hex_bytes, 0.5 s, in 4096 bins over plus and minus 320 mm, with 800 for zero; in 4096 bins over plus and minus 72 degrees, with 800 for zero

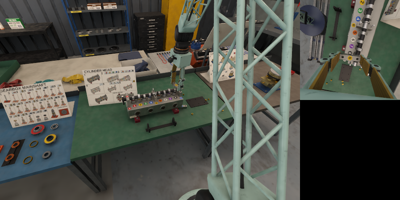R 188 565 770, 2 100 0, -37 1 93, 80. Base. Head -16 43. Camera 1621, 0 68 73, 100 0 0

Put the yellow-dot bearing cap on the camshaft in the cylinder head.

AF391C8378058008719AC800800800800800
